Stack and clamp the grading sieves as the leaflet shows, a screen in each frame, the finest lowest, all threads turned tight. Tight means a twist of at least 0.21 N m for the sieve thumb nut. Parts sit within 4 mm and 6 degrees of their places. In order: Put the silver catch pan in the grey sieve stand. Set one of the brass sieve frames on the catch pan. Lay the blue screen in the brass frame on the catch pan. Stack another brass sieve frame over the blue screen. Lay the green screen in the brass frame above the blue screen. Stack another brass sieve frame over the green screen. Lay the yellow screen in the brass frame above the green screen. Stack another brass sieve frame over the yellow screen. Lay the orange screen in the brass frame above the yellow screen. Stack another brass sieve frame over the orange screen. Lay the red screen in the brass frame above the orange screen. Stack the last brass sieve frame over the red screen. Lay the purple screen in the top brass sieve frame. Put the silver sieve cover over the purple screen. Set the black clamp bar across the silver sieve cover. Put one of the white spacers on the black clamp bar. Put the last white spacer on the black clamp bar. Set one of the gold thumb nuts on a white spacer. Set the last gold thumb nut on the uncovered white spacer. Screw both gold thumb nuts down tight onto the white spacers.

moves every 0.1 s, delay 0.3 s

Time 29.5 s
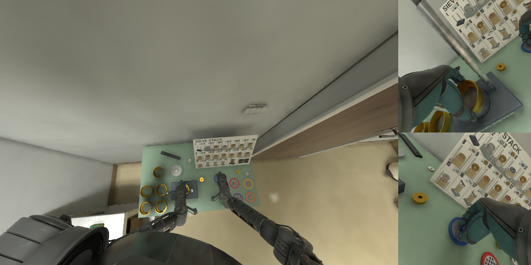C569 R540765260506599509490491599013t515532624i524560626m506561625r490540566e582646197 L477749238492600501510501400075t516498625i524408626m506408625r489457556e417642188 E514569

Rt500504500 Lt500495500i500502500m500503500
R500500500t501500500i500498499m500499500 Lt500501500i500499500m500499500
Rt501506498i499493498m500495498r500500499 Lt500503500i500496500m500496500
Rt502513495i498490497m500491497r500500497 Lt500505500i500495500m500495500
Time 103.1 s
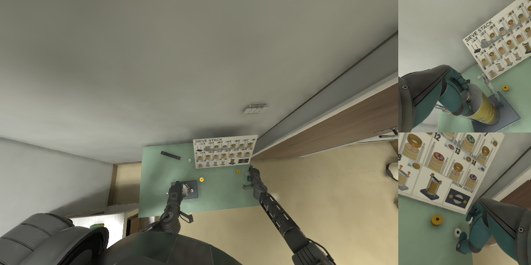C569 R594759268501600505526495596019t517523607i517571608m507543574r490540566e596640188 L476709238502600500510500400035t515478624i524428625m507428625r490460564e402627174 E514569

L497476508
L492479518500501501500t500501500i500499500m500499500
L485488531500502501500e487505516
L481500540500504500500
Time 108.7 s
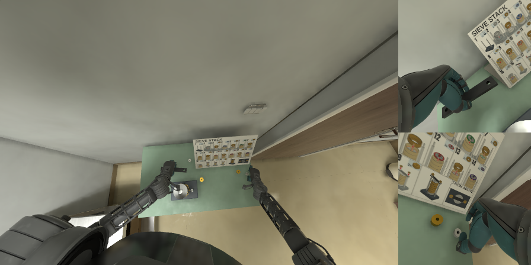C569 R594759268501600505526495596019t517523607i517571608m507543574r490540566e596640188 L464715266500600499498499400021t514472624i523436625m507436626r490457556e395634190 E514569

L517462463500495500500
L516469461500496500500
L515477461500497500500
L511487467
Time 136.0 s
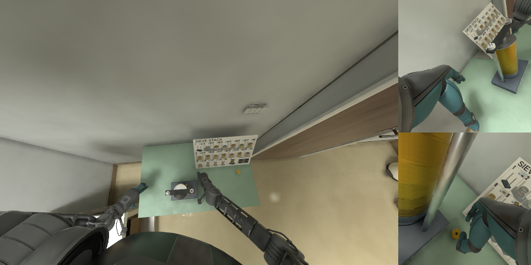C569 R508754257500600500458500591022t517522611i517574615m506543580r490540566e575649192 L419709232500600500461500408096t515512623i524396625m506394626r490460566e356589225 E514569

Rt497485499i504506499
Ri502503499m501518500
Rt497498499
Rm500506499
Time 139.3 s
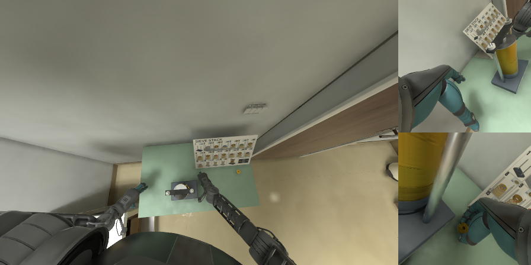C569 R508766258500600500458500591023t515529624i524567625m506567625r490540564e563651194 L419709232500600500461500408096t515512623i524396625m506394626r490460566e356589225 E514569

R500489501
R500478501r500500497
R498463501500499500500
R494452501500498500500r500501497e538491500
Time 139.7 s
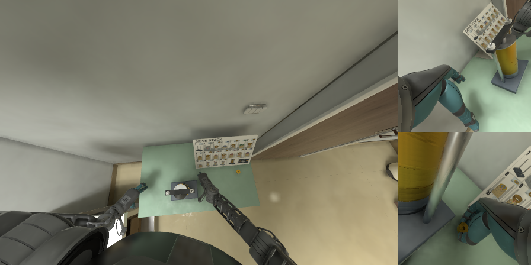C569 R508765258500600500458500591022t515529624i523567625m505566625r490540561e563651194 L419709232500600500461500408096t515512623i524396625m506394626r490460566e356589225 E514569

R489445502500497500500e536490504
R485444502499496500500
R480445503499494500500t501518494r500501499 L500500500
R477446503500493500500
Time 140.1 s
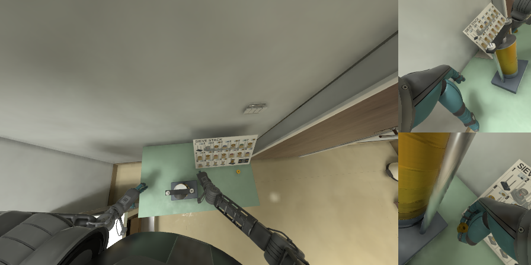C569 R506747258500600500456500590022t515529624i523567625m505566625r490541558e579648193 L419709232500600500461500408096t515512623i524396625m506394626r490460566e356589225 E514569

R474448502500494500500
R472449501500495500500r500501499
R469450498500495501500e496501512
R468452494500496501500e492502511
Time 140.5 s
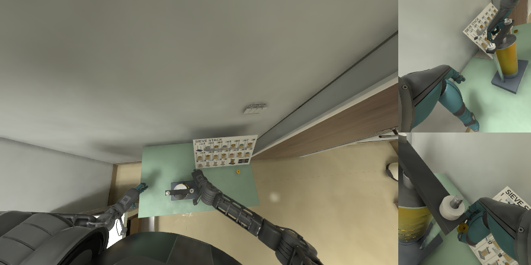C569 R498728259500600500450500587022t515529624i523567625m505566625r490542557e584646195 L419710232500600500461500408096t515512623i524396625m506394626r490460566e356589225 E514569

R467455488500497500500
R464459482
R463464476500499500500t500517494
R462469472499499500500
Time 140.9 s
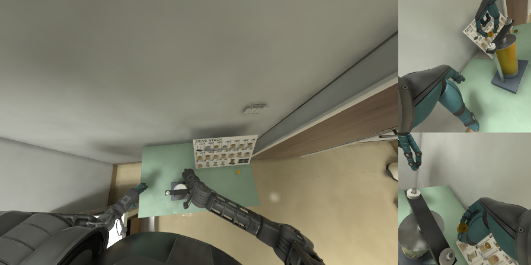C569 R484705257500600500445500583022t515529624i523567625m505566625r490543556e581646200 L419709232500600500461500408096t515512623i524396625m506394626r490460566e356589225 E514569

R462476469
R464481470e470506493
R472488475
R481493483
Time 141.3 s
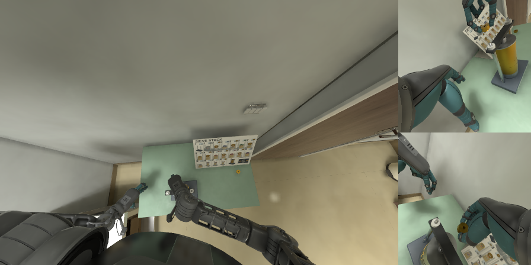C569 R469693246500600500444500583022t514529624i523566625m505566625r490543556e570650197 L419710232500600500461500408096t515512623i524396625m506394626r490460566e356589225 E514569

R490497491
hold
hold
hold
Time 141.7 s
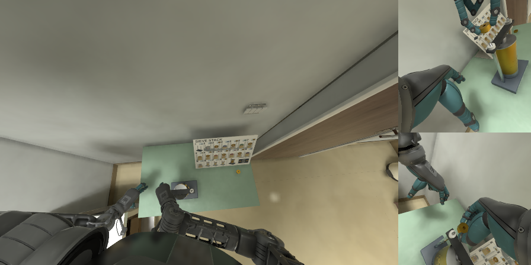C569 R460689238500600500444500583022t514529623i523566625m505566625r490543556e562651195 L419709232500600500461500408096t515512623i524396625m506394626r490460566e356589225 E514569

R500510498501500501500
R500519497501500502500
R500521497
R500515501501500501500
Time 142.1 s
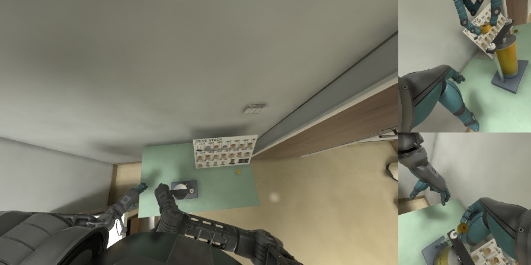C569 R460690238499600500444499583022t514529623i523566625m505566625r490543556e562651194 L419709232500600500461500408096t515512623i524396625m506394626r490460566e356589225 E514569

R500510503
R500506502
R500504503
R499503502
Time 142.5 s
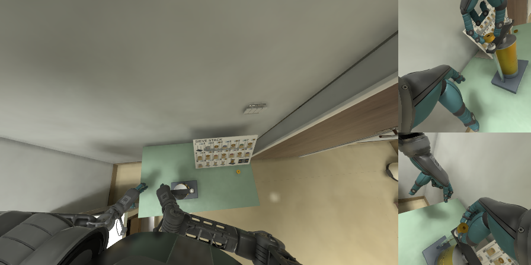C569 R460697237498600501444498582022t514529623i523566625m505566625r490543556e564651193 L419709232500600500461500408096t515512623i524396625m506394626r490460566e356589225 E514569

R500503501
R500503500
hold
R500501500
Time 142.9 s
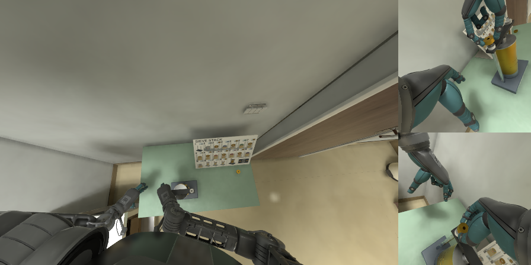C569 R460698238498600501443498582022t514529623i523566625m505566625r490543556e563651193 L419709232500600500461500408096t515512623i524396625m506394626r490460566e356589225 E514569

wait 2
Rt501509498i500495499m500496499
Rt500499500i500499500m500499500
Rt500498500i500502500m500502500
Rt500496500i499504500m500504500
Ri500504500m500504500
Ri500503500m500503500
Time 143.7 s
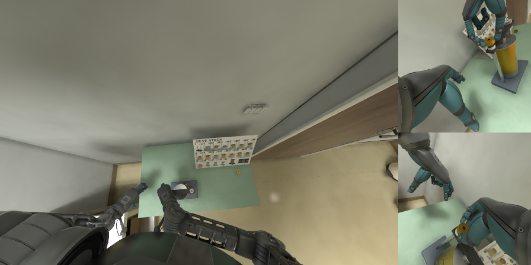C569 R460699238498600501444498583025t514526624i524567625m505566625r490543556e563651193 L419709232500600500461500408096t515512623i524396625m506394626r490460566e356589225 E514569

Rt500498500m500502500r500499504
Ri500501500m501502500r500499505
Rt501498500i500501500r500499506
Ri500501500r500499505
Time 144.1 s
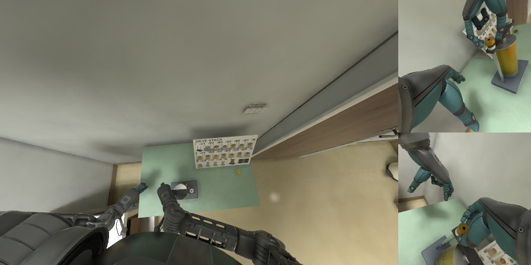C569 R460699238498600501444498583032t514524624i523571625m505570625r490542557e563651193 L419709232500600500461500408096t515512623i524396625m506394626r490460566e356589225 E514569

R500494500r500499505
R500485500
R502480501500501500500e501500503 L505498501
R505483503500502500500 L515494503500502500500
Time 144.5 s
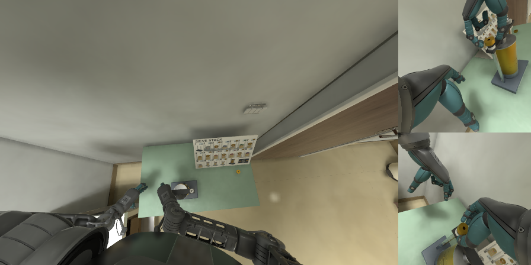C569 R460698238498600501444498583035t515522624i523572625m506572625r490541564e563651193 L419709232500600500461500408096t515512623i524396625m506394626r490460566e356589225 E514569

R515490509500505500500 L529488505500504500500t500489501i500511500m500512499
R526498516500510500500 L541482506500506500500m500512499
R538505523500514499500t500497500i500503500m500503500 L550478506500507500500t500486501i500511500m500512500
R545509527500517499500 L554477506500507500500t500488500i500510499m500513500
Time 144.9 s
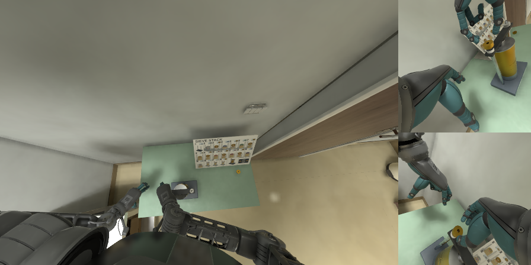C569 R462692239498600501446498584035t515522624i523572625m506572625r490541566e565651194 L425707233500600500458500409096t515510624i524398626m506396625r490460566e356590225 E514569

R548511529500518499500i500502500e523495495 L553476505500507500500t500488500i500512500m500513501
R548512529500519500500e521495496 L551475504500507499500t500487500i500512500m500512500
R548513530500519499500e519495497 L542477503500507499500t500488500i500513500m500512500
R549514529499519499500 L530482501500505500500t500490500i500505500m500505500
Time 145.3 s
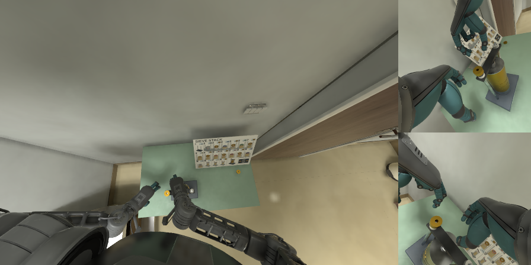C569 R479694250498600502466498594040t515519624i523574625m506575625r490541566e573649191 L446698235499600500450499413064t515493624i524415625m506414625r490460566e358597221 E514569

R549515527499518499500 L517488500500503500500t500498500i500505500m500505500
R549518526500518500500 L507494500t500498500i500502500m500504500
R548520523500518500500 Li500502500m500502500
R548522521500518499500e512496497 Lt501492499i500504500m500504499r500500498
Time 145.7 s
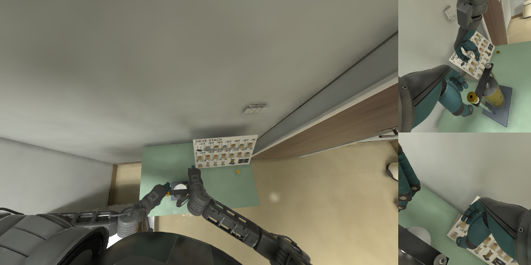C569 R499700262499600501492499600040t515519624i523574625m506575625r490541566e580647189 L459690236500600499444499417042t515481625i524425625m506423625r490460566e361604217 E514569

R548526516500516499500e512495497 L500500500t500497500i500502500m500502500r501500500
R548531511500515499500e511495495 Lt501491498i500505499m500505499r500500498
R547534506500515500500e508496493 Lt500502500i500498500m500499500r500500501
R545535503500515500500e506497494 Li500498500
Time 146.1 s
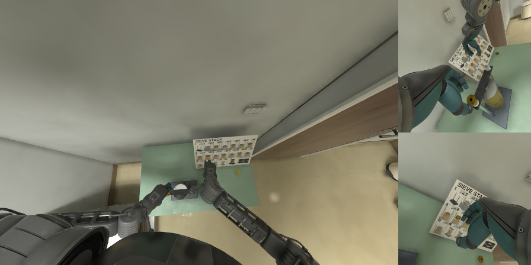C569 R519709271500600501517499599041t515519624i523574625m506575625r490541566e585645188 L459690236500600499443500418034t515477624i524429625m506428625r490460565e361604218 E514569

R545535502500515499500
R546536500500515499500
R545536498499516500500
R546536497499517500500
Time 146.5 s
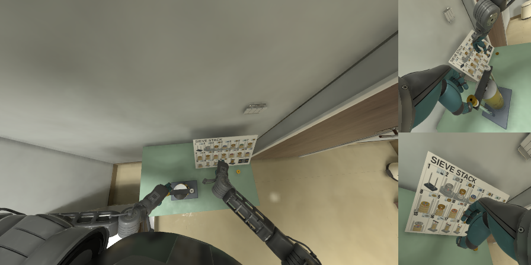C569 R538723273500600501537499593041t515519624i523574625m506575625r490541566e588644185 L459690236500600499443500418036t515478624i524428625m506427625r490460566e361604218 E514569

R545535498500517500500e498502502
R545535498500516499500e497502505
R545534500500516499500e494503509
R543533501500516500500e491504511
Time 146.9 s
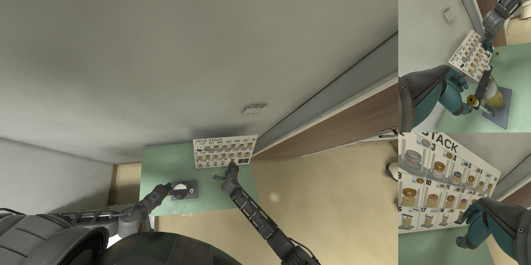C569 R556738272499600500557500582041t515519624i523574625m506575625r490541566e587644184 L459690236500600499443500418037t515479624i524427625m506427625r490460566e361604218 E514569

R536528501500514500500e491504512
R527521500500510500500
R515512501500506500500
R507506500
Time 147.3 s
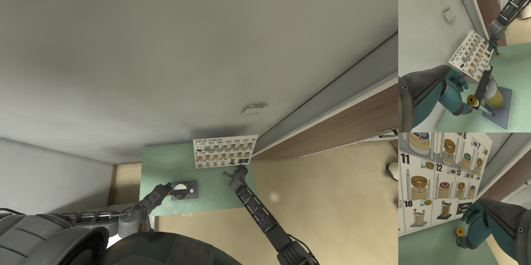C569 R572749272500600500572500569041t515519624i523574625m506575625r490541566e585645187 L459690236500600499443500418037t515479624i524427625m506427625r490460566e361604218 E514569

hold
R499500500
hold
hold
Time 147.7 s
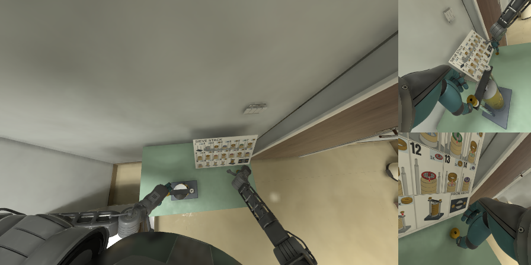C569 R578754272500600500577500564041t515519624i523574625m506575625r490541566e583646190 L459690236500600499443500418037t515479624i524427625m506427625r490460566e361604218 E514569

R500507500
R499515501
R499521501
R499522501t500505500i500495500m500495500
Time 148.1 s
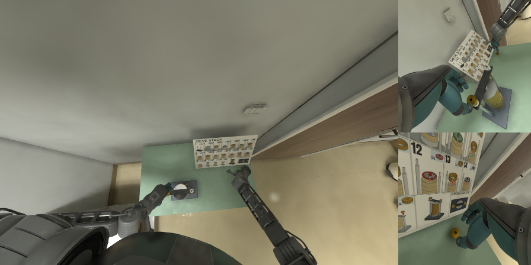C569 R578755272500600500577500564041t515519624i523574625m506575625r490541566e583647191 L459690236500600499443500418037t515479624i524427625m506427625r490460566e361604218 E514569

R500520500500500499500t500501500i500499500m500499500
R500516500t500508500i500497500m500497500r500500499
R500509500t500508500i500496500m500496500r500500501
Rt500505500
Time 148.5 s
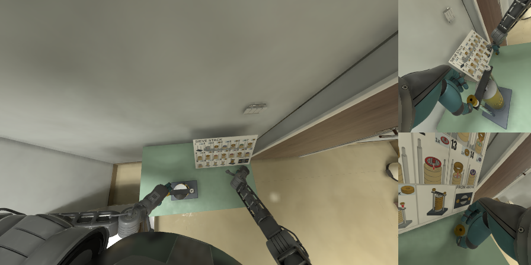C569 R578763273500600500577500564035t515522624i523572625m506572625r490541566e577648197 L459690236500600499443500418037t515479624i524427625m506427625r490460566e361604218 E514569

Ri500496500m500496500
Rt500497500i500501500m500496500
Rt500499500i500499500m499500500
Rt500506499i500497499m500498499r500500498
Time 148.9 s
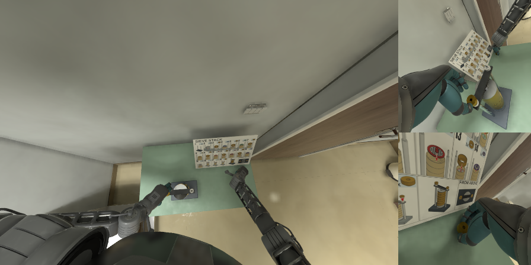C569 R578766273500600500577500564026t515527624i524569625m506568625r490541566e575649199 L459690236500600499443500417037t515479624i524427625m506427625r490460566e361604218 E514569

R500499500t501509499i500495499m500498499r500500497
R500491500m500497499
R499483500500499500500t501508498i499495499m500496499r500500497
R492476497500495500500t501509498i499494499m500495499r500500497
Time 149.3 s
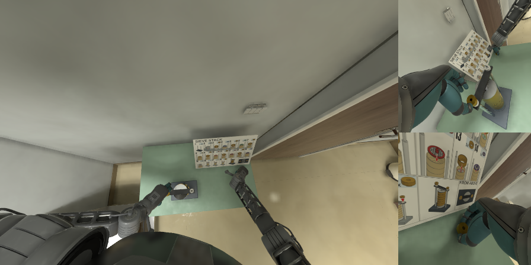C569 R578765273500600500577500564024t515528624i524567625m506567625r490541565e575649199 L459690236500600499443500418037t515479624i524427625m506427625r490460566e361604218 E514569

R483473494500491500500t501511497i499493498m500494498e521494477
R473468491500486500500t501513496i499492498r500500497
R467465490500483500500t501515496i499492498m500493498
R463465488500481501500t501517495i499491498m500493497r500501497
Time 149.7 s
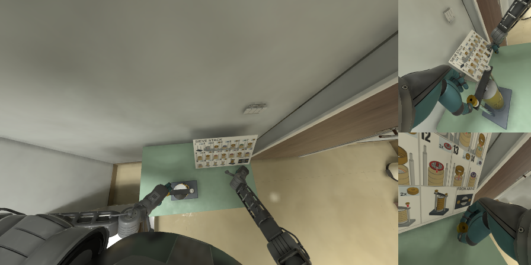C569 R574757272500600500573500569023t515529624i524567625m506566625r490541561e581647191 L459690236500600499443500418037t515479624i524427625m506427625r490460566e361604218 E514569

R462465488500481501500r500501497
R463465489500481500500t502518495i498489498m499491497
R463466489500481500500r500501498e517490492
R463467489500480501500
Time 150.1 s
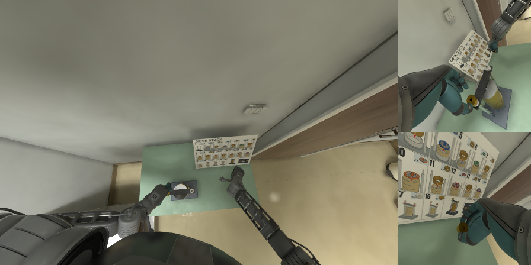C569 R560743267500600500553500585022t515529624i524566625m506566624r490542558e589643182 L459690236500600499443500418037t515479624i524427625m506427625r490460566e361604218 E514569

R464467489500480501500
R463467489500481501500t501516495i499491497m500493497r500501499
R462467488500481500500t501515496m501494498
R462466489500481500500t501514496i499492497
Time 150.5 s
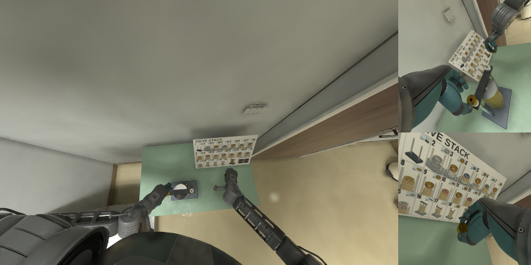C569 R545729262500600500528500596022t515529624i524566626m505565625r490542556e595640179 L459690236500600499443500418037t515479624i524427625m506427625r490460566e361604218 E514569

R463465488500480500500t501513496
R463465488500481501500i499493498e508496507
R463464487500481501500t501514496i499492498e506498509
R463464486500481500500t501516495e503500510
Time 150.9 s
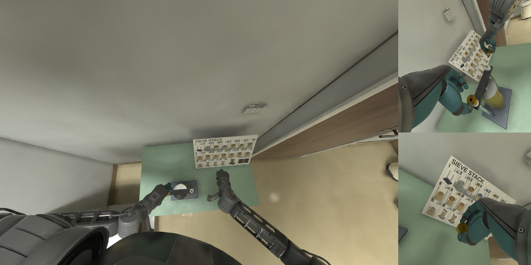C569 R530716257501600500502500600022t515529624i524566625m507565625r490543555e598638179 L459690236500600499443500418037t515479624i524427625m506427625r490460566e361604218 E514569

R462464485500480500500t502517495i498491498m499493497
R461467484500481501500
R460470484500481501500
R460475483500482501500
